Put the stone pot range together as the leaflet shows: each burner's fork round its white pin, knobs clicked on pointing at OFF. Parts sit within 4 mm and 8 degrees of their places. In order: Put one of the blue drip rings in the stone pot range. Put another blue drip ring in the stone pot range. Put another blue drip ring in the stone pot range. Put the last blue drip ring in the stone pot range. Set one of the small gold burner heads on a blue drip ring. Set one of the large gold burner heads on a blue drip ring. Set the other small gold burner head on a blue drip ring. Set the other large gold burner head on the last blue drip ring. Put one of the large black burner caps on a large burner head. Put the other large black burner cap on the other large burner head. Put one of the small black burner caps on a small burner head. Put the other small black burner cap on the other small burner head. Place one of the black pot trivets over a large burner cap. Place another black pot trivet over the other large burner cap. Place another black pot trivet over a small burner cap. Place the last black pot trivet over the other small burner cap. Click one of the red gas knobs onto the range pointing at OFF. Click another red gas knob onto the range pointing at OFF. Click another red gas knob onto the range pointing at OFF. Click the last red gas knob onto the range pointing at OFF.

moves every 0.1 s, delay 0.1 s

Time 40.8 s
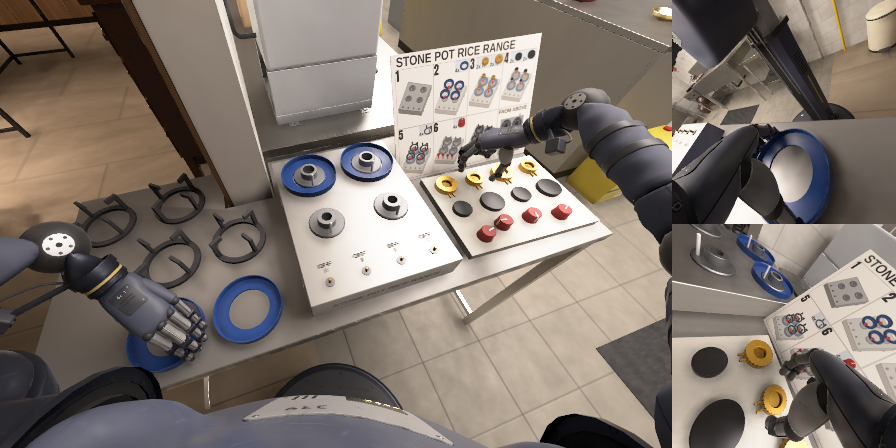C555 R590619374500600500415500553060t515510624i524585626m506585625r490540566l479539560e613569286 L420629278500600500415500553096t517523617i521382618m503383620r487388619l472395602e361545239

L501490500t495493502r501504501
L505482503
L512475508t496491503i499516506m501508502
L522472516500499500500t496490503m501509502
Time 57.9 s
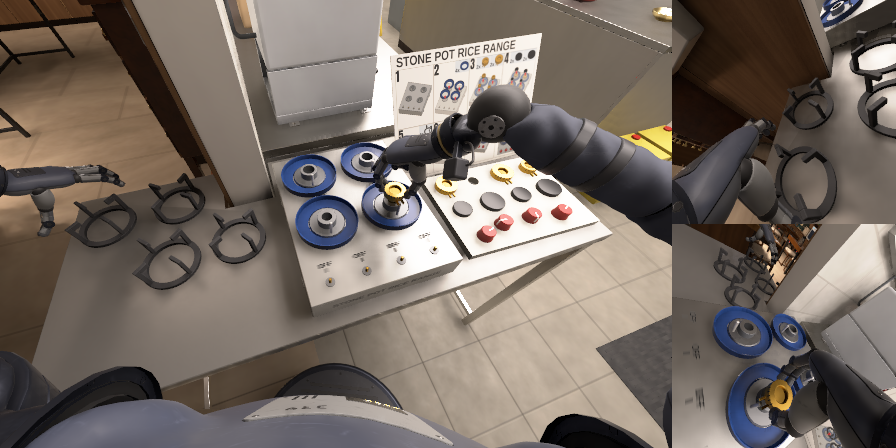C555 R529601342501600503413499550036t515521624i524572625m507571625r490543555l478542551e615565285 L361615339501600500447501415096t515535607i521371608m504371609r488370606l469376584e361549245

R499509500
R500507500
R500505500
hold
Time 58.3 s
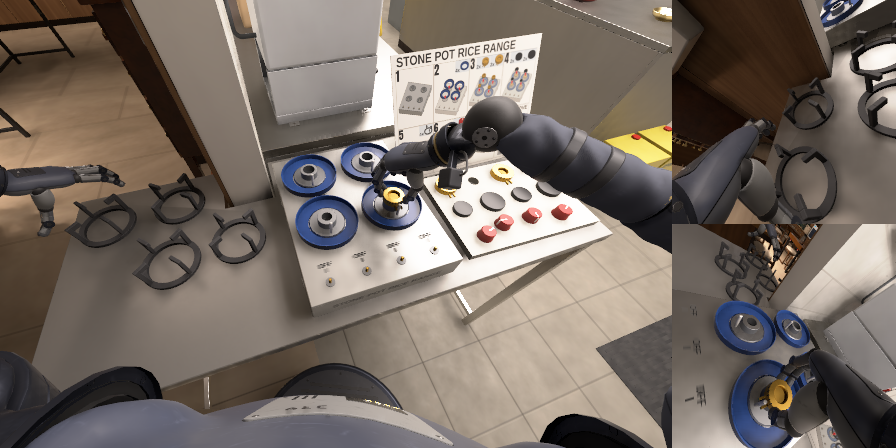C555 R529604342501600503413499550036t515521624i524572625m507571625r490543555l478542551e615566285 L361615339501600500447501415096t515535607i521371608m504371609r488370606l469376584e361549245

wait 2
Rt501512498i499494499m500494498
Rt500501500i500500501m500500501
Rt500499500i500502500m500501500
R500500499t500498500i500503500m500503500
Rt500497499i500504499m500504499
R500499500t500493500i500507500m500509500r500499502l500499501
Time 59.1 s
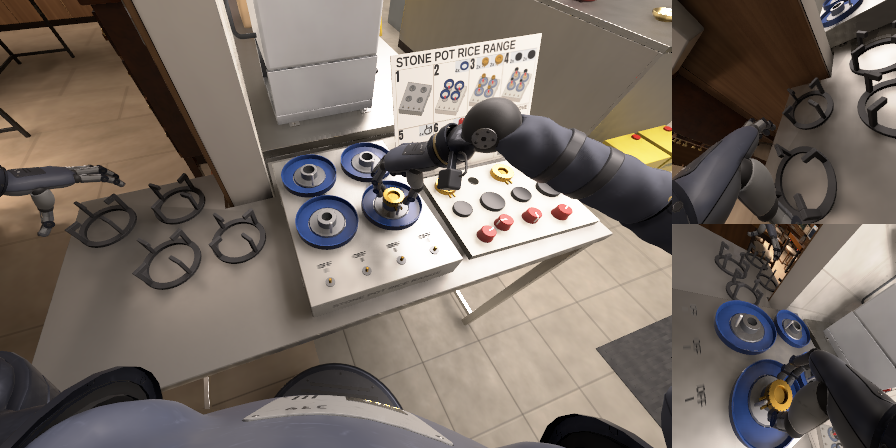C555 R529605342501600503413499550041t515518624i524575626m507574626r490543555l478542551e615567285 L361615339501600500447501415096t515535607i521371608m504371609r488370606l469376584e361549245

R500493500t500485500i500515500m500516500r500498506l501498505
R502486501r500499504l500499503
R509487506t500492500r500498504l501499505
R519493512r500499505l501499504
